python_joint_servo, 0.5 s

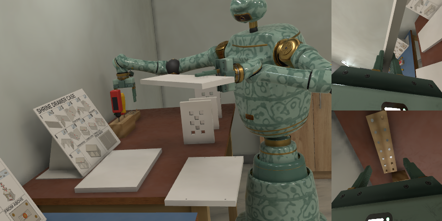R joints 78 54 -38 53 108 -135 167, 553 -563 928, -1 -1 -100, -78 62 0, 86. L joints 45 72 -31 132 17 -55 -3, 581 313 1112, 100 -9 1, 1 1 -100, 17. Torso joints 254. Base. Camera 1237 1470 1297, -40 -89 -21, -90 43 -11
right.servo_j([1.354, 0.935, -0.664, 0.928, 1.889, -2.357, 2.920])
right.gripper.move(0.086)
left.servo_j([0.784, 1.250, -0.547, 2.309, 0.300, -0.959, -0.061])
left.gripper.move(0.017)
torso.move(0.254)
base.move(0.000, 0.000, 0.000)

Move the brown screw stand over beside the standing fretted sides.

right.servo_j([1.352, 0.935, -0.664, 0.929, 1.889, -2.355, 2.920])
left.servo_j([0.777, 1.246, -0.542, 2.309, 0.283, -0.956, -0.052])
left.gripper.move(0.000)
base.move(0.003, -0.002, 0.006)
